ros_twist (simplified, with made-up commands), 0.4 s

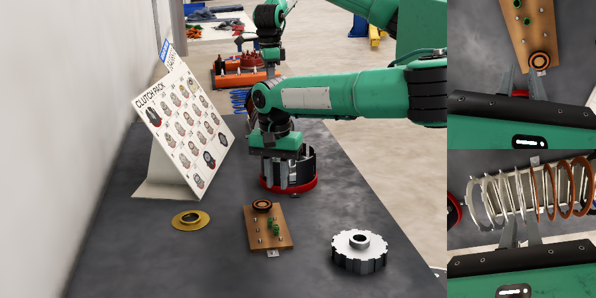R 504 -231 1047, -1 1 -100, -1 -100 -1, 16. L 562 235 949, -1 -1 -100, 90 -44 0, 22. Camera 699 1196 1450, -2 -92 -39, -100 5 -7

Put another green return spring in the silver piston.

right_twist: {linear: {x: 0.000, y: 0.001, z: 0.000}, angular: {x: 0.00, y: 0.00, z: 0.00}}
right_gripper: {position: 0.016}
left_twist: {linear: {x: 0.062, y: 0.138, z: -0.049}, angular: {x: 0.02, y: -0.01, z: 0.43}}
left_gripper: {position: 0.022}
